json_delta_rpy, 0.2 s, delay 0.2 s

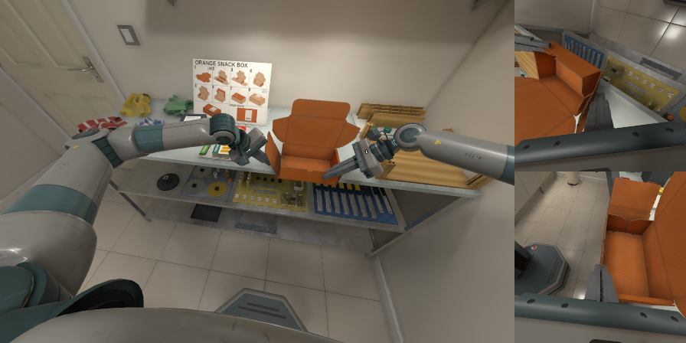R 590 -169 904, -1 67 -74, 100 2 0, 2. L 619 55 908, 39 -49 -78, -39 69 -62, 0. Base. Head 10 48. Camera 133 14 1392, 66 12 -75, 17 -98 0

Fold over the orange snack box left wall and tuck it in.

{"right": {"grip": 0.00}, "left": {"position": {"x": 1.9, "y": -5.6, "z": 9.4}, "rotation": {"roll": 6.6, "pitch": 3.3, "yaw": -3.0}}}
